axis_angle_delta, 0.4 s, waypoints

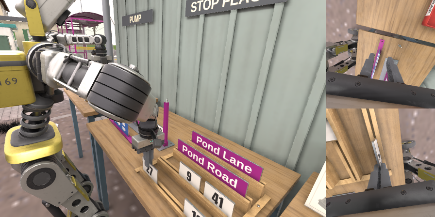R 276 -330 73, 0 0 -100, -100 2 0, 3. L 357 307 302, 0 0 -100, 100 -2 0, 30. Base. Camera -18 -779 493, 58 73 -35, 79 -61 3

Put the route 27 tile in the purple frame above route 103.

right position: 1.2 1.4 10.4; rotation: 0.61 -0.51 -0.61 0.1; gripper: 0.0
left position: 0.0 0.0 0.0
